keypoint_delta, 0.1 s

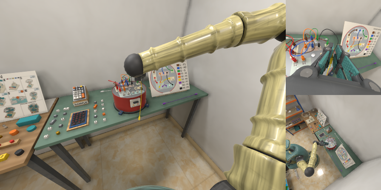R -20 227 568, 4 50 87, 100 -1 -4, 10. Base. Head -18 34. Camera 494, 0 56 83, 100 0 0

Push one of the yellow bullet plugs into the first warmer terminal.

R488530542482485505473486511 B500500500
